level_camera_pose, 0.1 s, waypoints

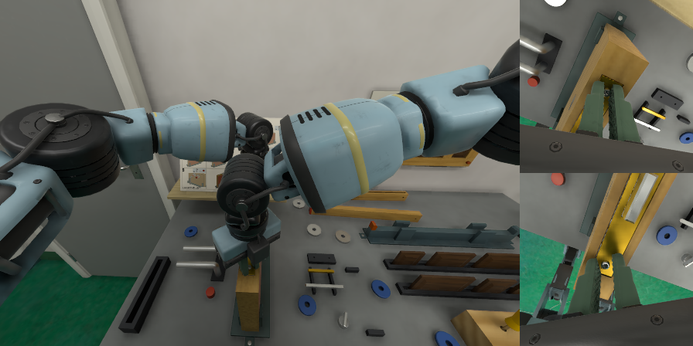R -21 372 206, 0 100 -1, 84 1 54, 15. L -13 372 414, 1 100 0, 98 -1 22, 8. Base. Head 2 35. Camera 1429, 0 57 82, 100 0 0
R495593302500600499584501554015 L497593353501600500598499522008 B500500500 E500500

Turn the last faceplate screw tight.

R495593302499600499565501576015 L496593353501600500600499491000 E501496
